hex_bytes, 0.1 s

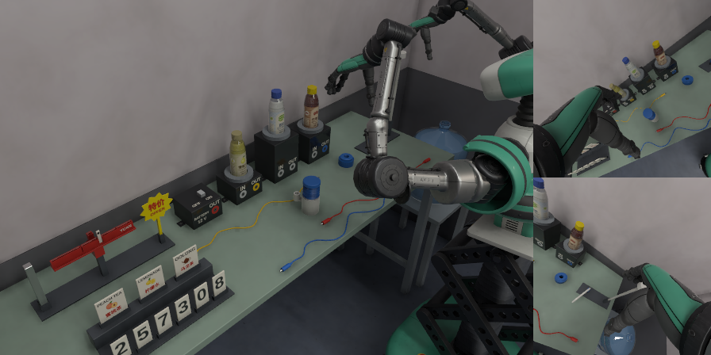R 497 587 1539, 0 100 0, -69 0 73, 96, tips 15 -12 123, 21 106 124, 4 106 125, -13 107 122, -28 104 102. L 226 552 1138, 0 100 0, 69 0 -73, 96, tips 15 12 123, 21 -106 124, 4 -106 125, -13 -107 122, -28 -104 102. Base. Camera 1012, -1 58 81, 100 1 0

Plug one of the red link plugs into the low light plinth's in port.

8008008008008008000008008008008008008008008008008008008008008008008008008008008008001868008008007E680080080098D75A80094D7DA81A8DA85A800800800
